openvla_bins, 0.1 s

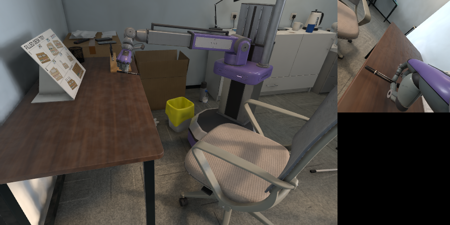R -253 -229 1181, -19 84 52, -1 52 -85, 0, tips 18 38 104, 21 55 103, 7 33 70, -8 28 64, -17 31 56. Base. Camera 1229, 3 -85 -52

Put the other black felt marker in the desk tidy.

146 124 133 126 125 130 0 128 128 128 128 128 128 128 128 128 128 128 128 128 128 128 128 128 128
